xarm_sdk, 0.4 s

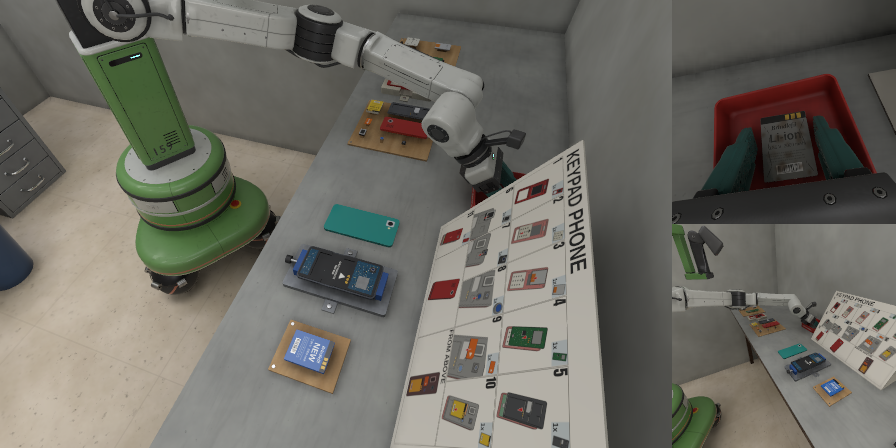R 944 493 24, 60 41 -69, 57 -82 0, 61. Base. Camera 1178 -112 618, -52 35 -78, 59 81 -2
arm.set_servo_cartesian([943.7, 493.1, 24.1, 179.8, -46.7, 34.7])
arm.set_gripper_position(550)
base.move(0.0, 0.0, 0.0)

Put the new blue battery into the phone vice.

arm.set_servo_cartesian([934.1, 483.2, 80.5, 179.8, -46.7, 34.7])
base.move(0.0, 0.3, 0.0)
